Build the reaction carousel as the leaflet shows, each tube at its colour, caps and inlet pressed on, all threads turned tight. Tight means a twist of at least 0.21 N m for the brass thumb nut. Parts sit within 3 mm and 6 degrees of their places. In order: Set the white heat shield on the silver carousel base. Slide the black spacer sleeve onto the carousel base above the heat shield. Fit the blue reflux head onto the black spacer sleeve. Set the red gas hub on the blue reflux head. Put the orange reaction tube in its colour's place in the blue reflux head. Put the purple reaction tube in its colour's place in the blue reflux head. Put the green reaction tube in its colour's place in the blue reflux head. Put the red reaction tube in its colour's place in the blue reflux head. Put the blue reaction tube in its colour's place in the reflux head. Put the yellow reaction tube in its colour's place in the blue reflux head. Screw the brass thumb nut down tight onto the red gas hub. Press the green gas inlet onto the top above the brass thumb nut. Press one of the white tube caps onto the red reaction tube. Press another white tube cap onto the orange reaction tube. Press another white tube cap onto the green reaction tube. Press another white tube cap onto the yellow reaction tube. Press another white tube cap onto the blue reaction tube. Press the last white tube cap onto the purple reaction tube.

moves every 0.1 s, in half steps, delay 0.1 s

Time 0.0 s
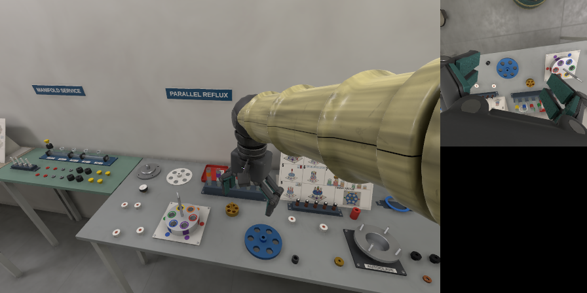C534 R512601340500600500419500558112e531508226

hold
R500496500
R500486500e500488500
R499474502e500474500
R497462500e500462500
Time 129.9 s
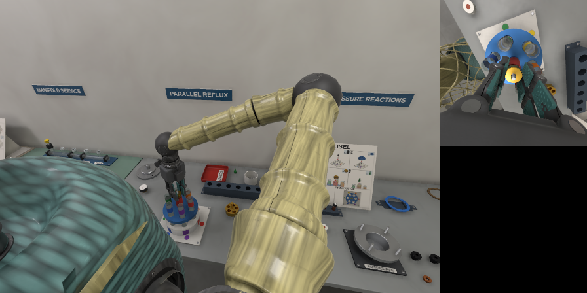C534 R449651398500600500584500555026e556546371

R500498500498604499500e493486500
R500498500501604498500e493484500
R500498500501604498500
R500498500500606497500e490482500
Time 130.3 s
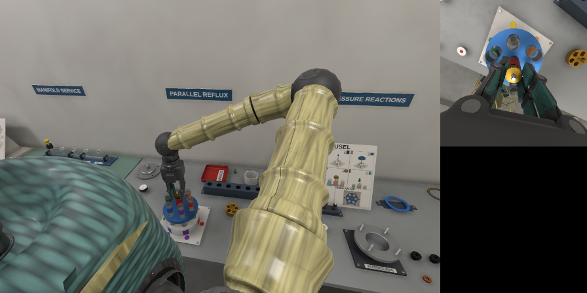C534 R449651398499600500598501481026e554542371

R500498500500606497500
R500498500498604499500e490482500
R500498500500604497500e490482500
R500498500500604497500
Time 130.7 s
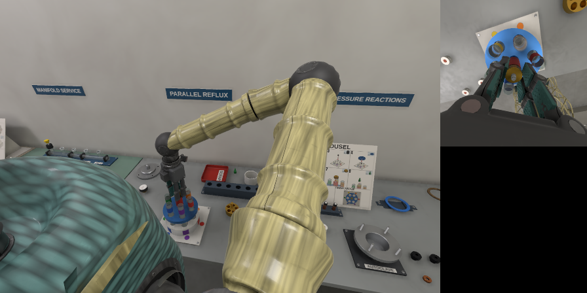C534 R449651398499600500557501418026e553539371

R500498500498604499500e486478499
R500498500498604499500e488480499
R500498500498604499500e486480499
R500498500498606499500e484478498
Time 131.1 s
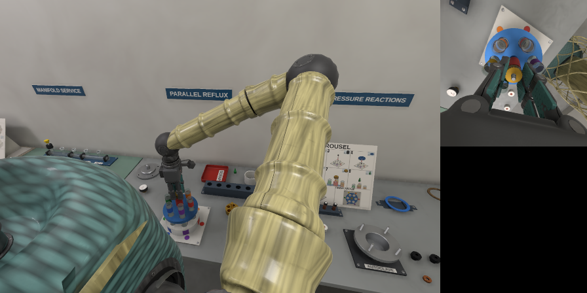C534 R449651398499600500483500401026e550534370

R500498500498606499500e481476498
R500498500498604499500e481476498
R502498501498604499500e481476498
R502498501498604499500e480474497
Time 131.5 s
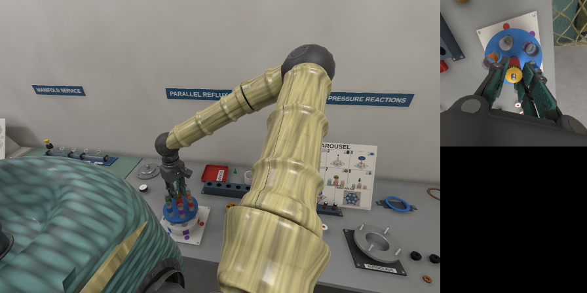C534 R449651398500600500418500442026e546529370

R502498501498604499500e478472496
R502498501498606499500e476470495
R502498501501606498500e474466495
R502498501501604498500
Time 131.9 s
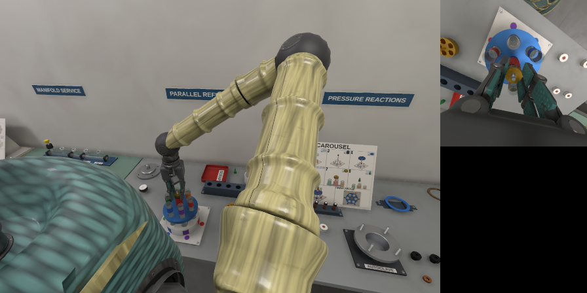C534 R448651398499600500401499516026e541523369

R502498501500606497500e468462493
R502498501500608497500
R503498502500610497500e460458490
R503498502500608497500e457458490
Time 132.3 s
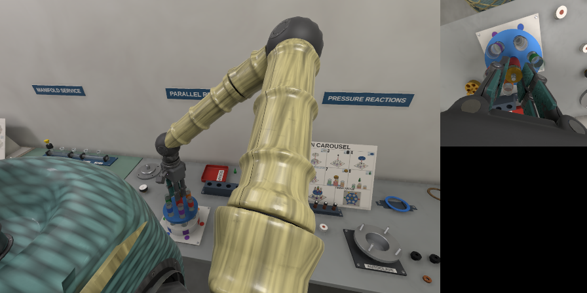C534 R448651398499600500442500582026e534514367

R503498502500594497500
R503498502500574497500
R503498502500544497500e462470491
hold
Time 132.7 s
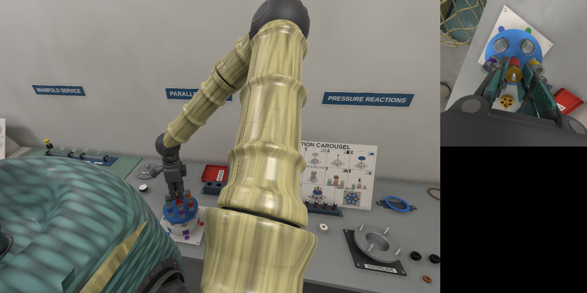C534 R448651398499600500501500600026e525507365

hold
R503498502498500499513
hold
hold
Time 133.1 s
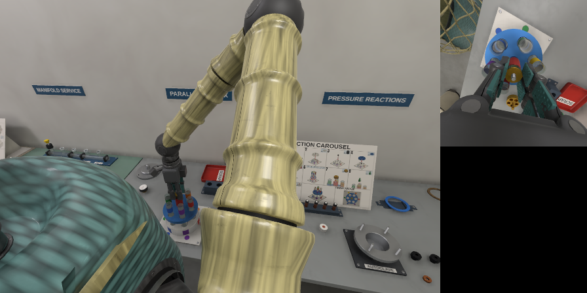C534 R449651398499600500505500600033e525506365

hold
R498500499500496500500
R498500499500474500500
R500500500500448500500e524518505
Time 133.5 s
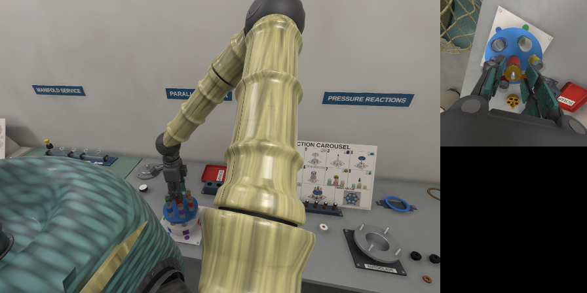C534 R449651398500600500502500600039e526507365

R500500500500420500500e538532509
R500500500500400500500e546542512
R498500499500392500500e549544512
R498502499500392500500
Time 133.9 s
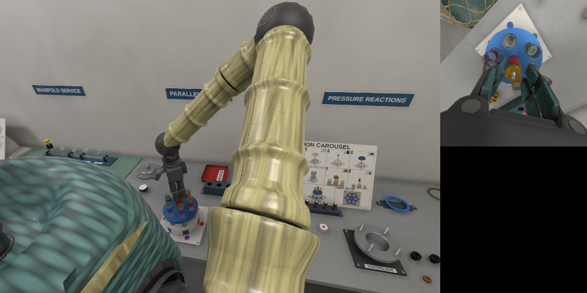C534 R449651398500600500451500587039e532513367

R498502499499392502500e537540508
R498500499499390502500e537542508
R500500500500392500500e535538506
R500500500500394500500
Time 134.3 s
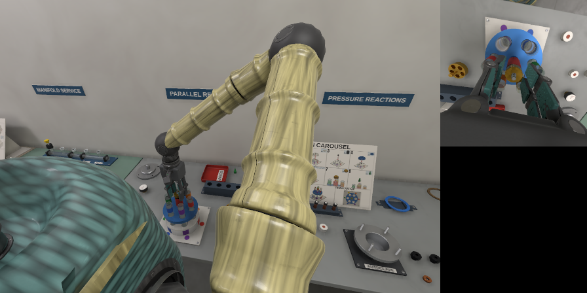C534 R449651398500600500401500515039e542523369

R498500499500396500500e525530504
R498500499499396502500
R500500500499396502500e522530504
R500500500499396502500e519530504
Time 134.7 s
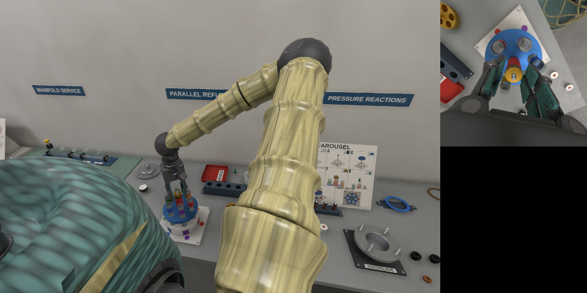C534 R449651398500600499419500441039e547530370

R498502499500396500500e516530505
R498500499502396501500
R498500499502396501500e514522501
R500500500500396500500
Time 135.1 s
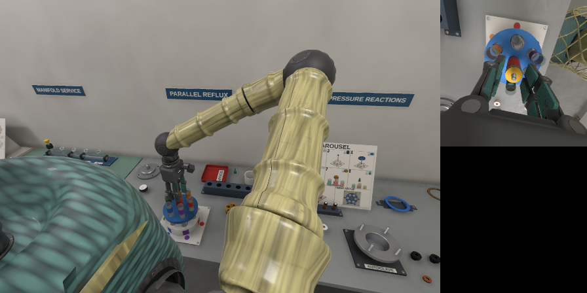C534 R449651398500600500484500401039e550535370

R500500500499396502500e513524502
R500498500499396502500e517522500
R501500498500396500500e514522501
R498500499500394500500
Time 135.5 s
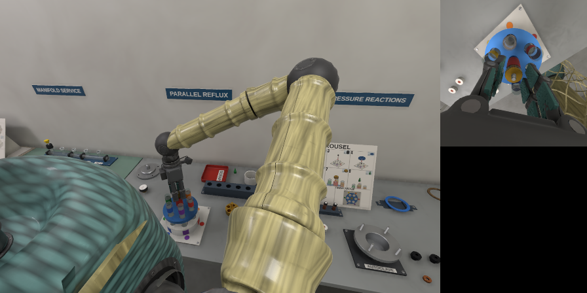C534 R449651398500600499558500418039e553540371

R498500499500394500500e509518502
R498500499500396500500
R500502500499396502500e510516500
R500500500499396502500e513520500
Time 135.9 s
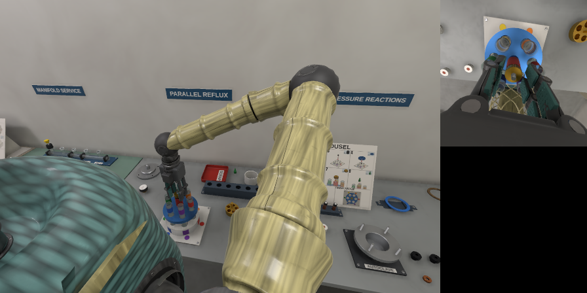C534 R449651398500600500598500483039e554543371

R500500500499396502500e513520500
R500500500502396501500e507516500
R500500500502398501500
R500500500500410500500e504512501
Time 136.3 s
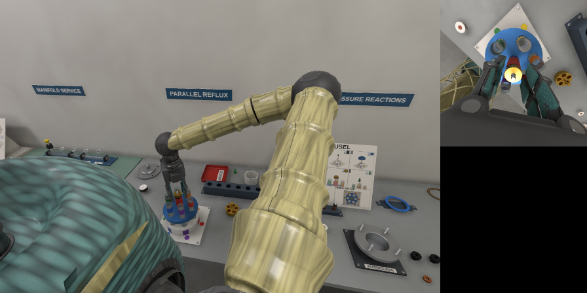C534 R449651398500600500583500557039e556546371

R500500500500428500500
R500500500500458500500
R499498502500484500500
hold
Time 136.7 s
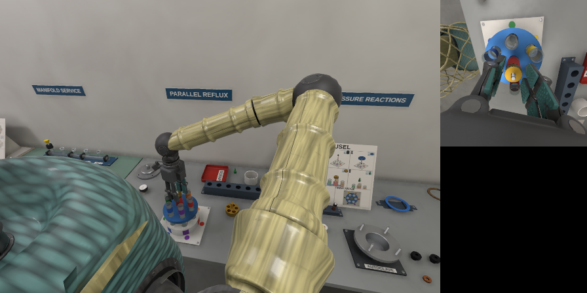C534 R449651398500600500551500586039e556547371

R498500499500500500475
hold
hold
hold
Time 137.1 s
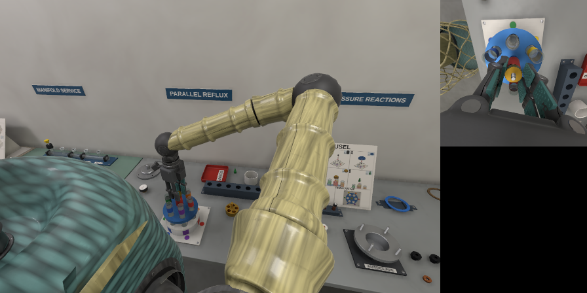C534 R449651398500600500550500587027e556547371

R500500500500504500500
R500500500500526500500e503502500
R500500500500552500500
R500500500500576500500e498492499
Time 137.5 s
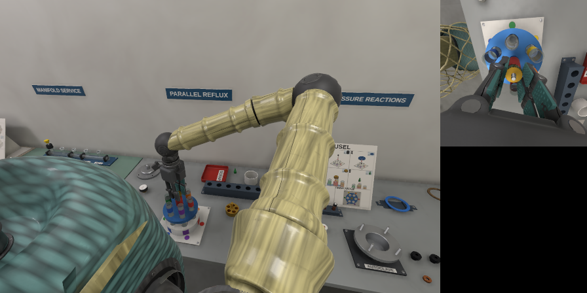C534 R449651398500600500561500579026e556547371

R500500500500594500500e496492499
R500500500500604500500e496490499
R500500500501604498500e493484500
R500500500500604497500e492486501
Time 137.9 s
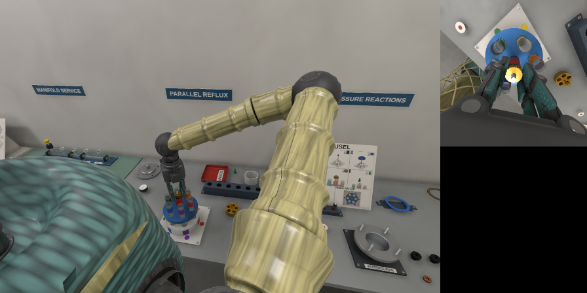C534 R449651398499600500598501521026e555544371

R500500500498604499500
R500500500501604498500e490480500
R500500500500604497500
R500500500500606497500e487482500
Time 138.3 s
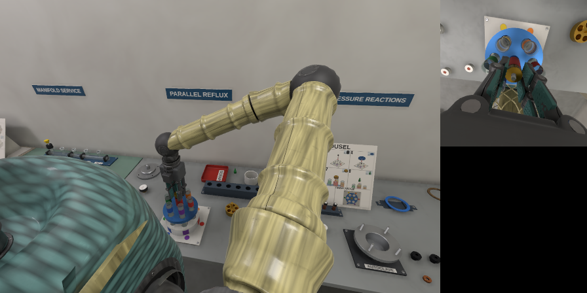C534 R449651398499600500585501447026e554541371

R500500500500606497500
R500500500500604497500e487482500
R500500500500604497500
R502500501500604497500e486478499
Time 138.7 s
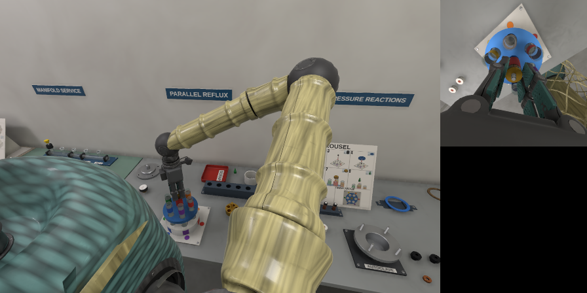C534 R448651398499600500523500403026e551537370

R502500501498604499500e486480499
R502500501498604499500e487476498
R502500501498604499500e484476498
R502500501498606499500e484478498
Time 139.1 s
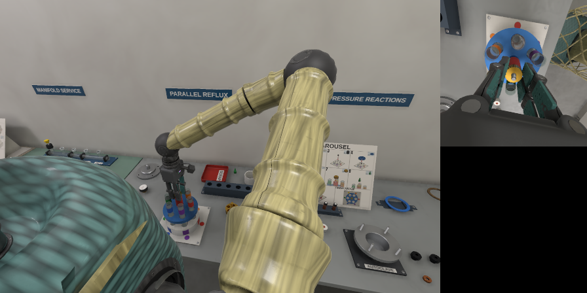C534 R448651398499600500448500414026e548532370

R502500501498606499500e481476498
R502500501498604499500e480472497
R502498501498604499500e478472496
R502498501498604499500e478472496
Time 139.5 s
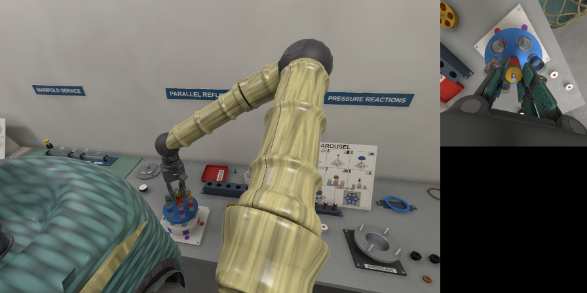C534 R448651398499600500403499475026e544526369

R502498501498606499500e474468495
R502498501500604497500e471466496
R502498501500606497500
R502498501500608497500e463458492
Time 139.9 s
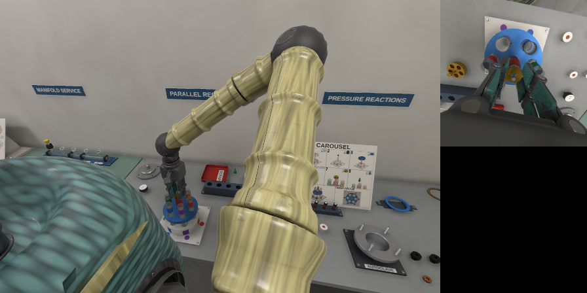C534 R449651398499600500414499551026e538519368

R502498501500610497500
R502498501500610497500e454456491
R502498501500596497500
R502498501500576497500
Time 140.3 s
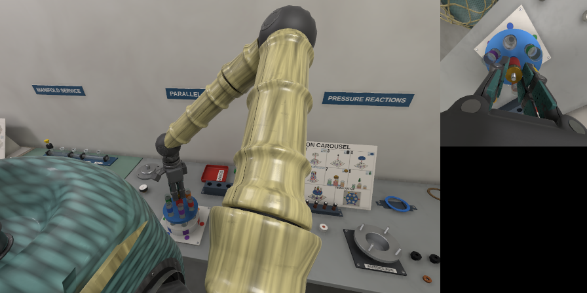C534 R448651398499600500477499597026e529510366

R503498502500546497500e460468490
hold
hold
R503498502498500499500
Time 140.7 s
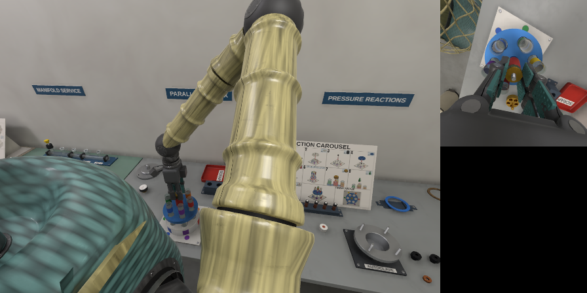C534 R448651398499600500504500600026e524506365

hold
R503498502498500499513
hold
hold
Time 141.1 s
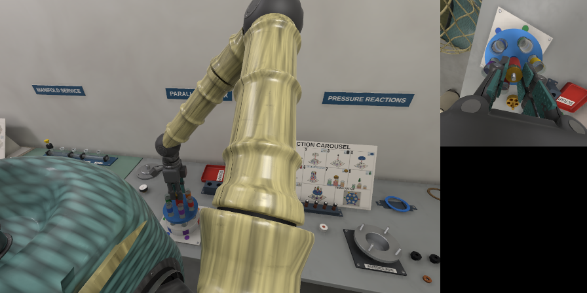C534 R449651398500600500505500600038e525506365

hold
R498500499500498500500
R498500499500478500500
R498500499500452500500
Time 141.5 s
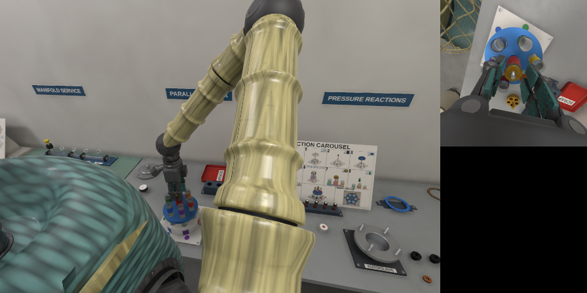C534 R449651398500600500503500600039e525507365

R500500500500426500500e536530509
R500500500500408500500e546542512
R500500500500398500500
R498502499499396502500e540542510
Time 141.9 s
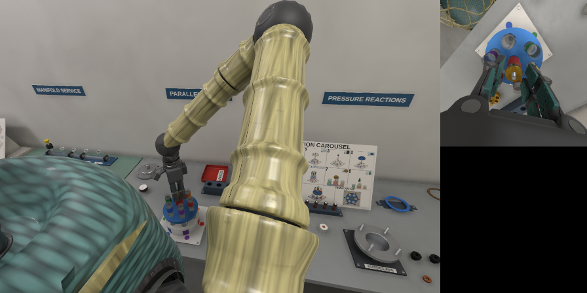C534 R449651398500600500447500585039e533514367

R496500499499396502500e541544508
R500500500500396500500e537540508
R500500500500396500500
R498500499500396500500e528534506
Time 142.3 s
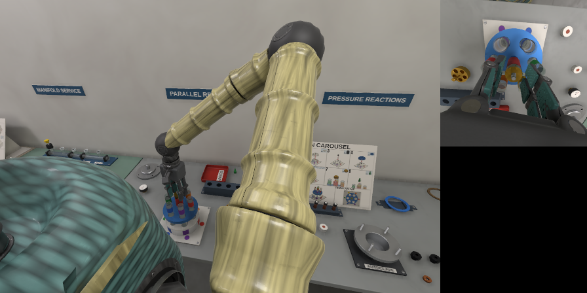C534 R449651398500600500403500523039e541522369

R498502499500396500500
R500500500499396502500e525532504
R500500500499396502500e525532504
R498500499500396500500e522530504
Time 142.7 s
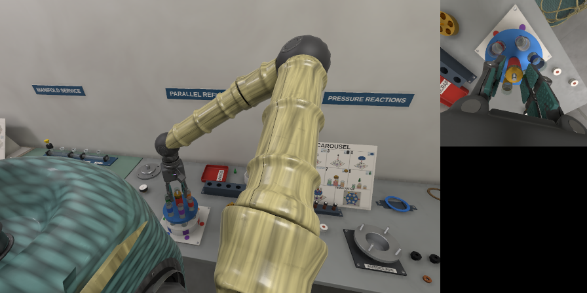C534 R449651398500600499414500449039e546529370

R498500499502396501500
R498500499500396500500e515526504
R498500499499396502500
R500500500499396502500e513526502
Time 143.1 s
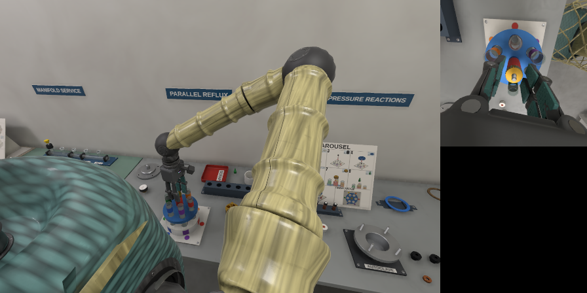C534 R448651398500600500475500403039e550535370

R500500500500396500500e513522502
R498500499500396500500
R500500500500396500500e512518501
R500500500500396503500
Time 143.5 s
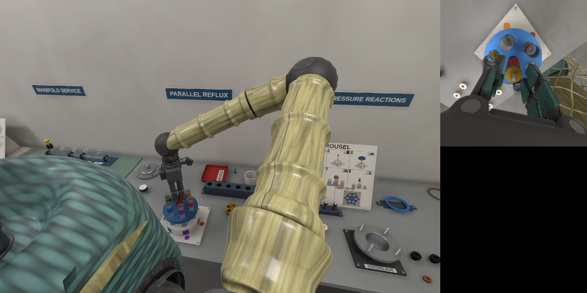C534 R449651398500600500550500413039e552539371

R500500500499396502500e512524501
R500500500500396500500
R498500499500396500500e509520502
R498500499500396500500
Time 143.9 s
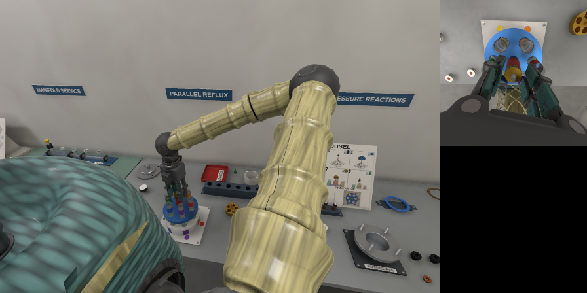C534 R449651398500600500596500473039e554543371

R500500500499396502500e510516500
R500500500500396503500e511516498
R500500500502396501500e508514499
R500500500500398500500e507514500
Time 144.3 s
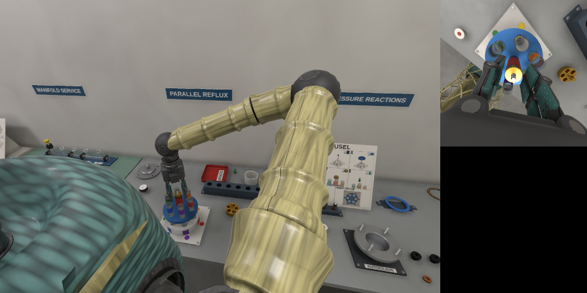C534 R449651398500600500588500548039e556546371

R500500500500410500500
R500500500500428500500e504510501
R500500500500456500500
hold
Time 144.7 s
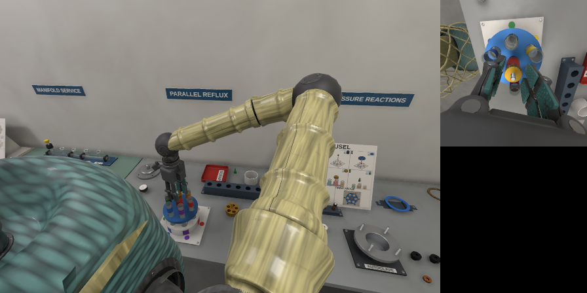C534 R449651398500600500545500590039e557548371

hold
R498498499500500500475
hold
hold
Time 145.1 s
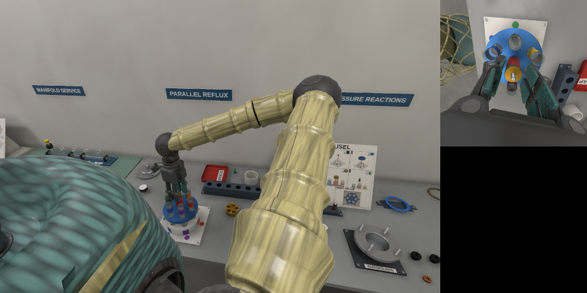C534 R449651398500600500541500591030e557548371

hold
R500500500500502500500
R500500500500520500500
R500500500500546500500e498494499
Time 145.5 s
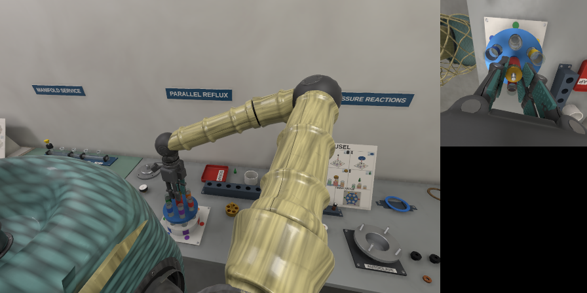C534 R449651398500600500543500590027e557548371

R500500500500574500500e496494499
R500500500500594500500e496490499
R500500500498602499500e492488501
R500500500498604499500e492488501
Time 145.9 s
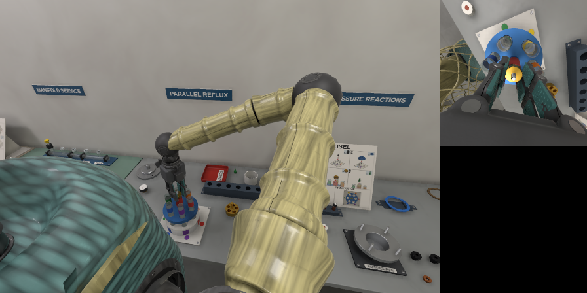C534 R449651398500600500586500551027e556546371

R500500500501604498500e493486500
R500500500501604498500
R500500500501604498500e490484500
R500500500500604497500
